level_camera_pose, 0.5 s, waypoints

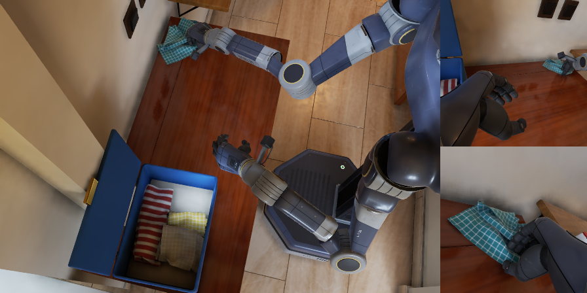R -71 1213 897, -14 98 17, -61 -22 76, 20, tips 15 28 125, 21 64 125, 4 64 126, -12 64 122, -28 66 109. L 63 1043 436, 17 71 69, 97 -1 -23, 40, tips 15 -20 124, 21 -74 125, 4 -74 125, -12 -75 122, -28 -77 109. Base. Camera 1233, 2 93 37, 100 -2 0
R482803474486598517439478576020t500500500i500500500m500500500r500500500l500500500 L516761359517571569597499477040t500500500i500500500m500500500r500500500l500500500 B500500500

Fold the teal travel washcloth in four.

R483804473486598517439478576002t499510500i500489500m500489500r500490500l500490500
